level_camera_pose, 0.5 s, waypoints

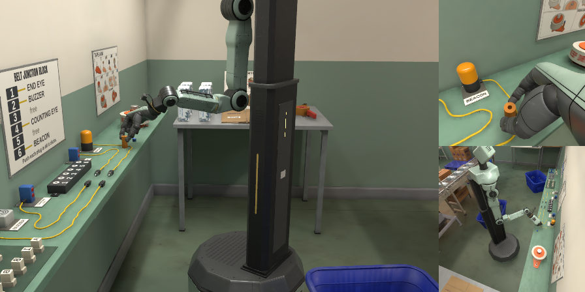R -404 485 1808, -43 82 -37, -65 0 76, 15, tips 20 32 149, 21 79 150, 8 52 89, -13 48 80. Base. Camera 533, 0 28 96, 100 -1 0
R399621702457582463435500576015t500500500i500500500m500500500r500500500 B500500500

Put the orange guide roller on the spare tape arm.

R399621702457582463435500576000t500503500i500494500m499500499
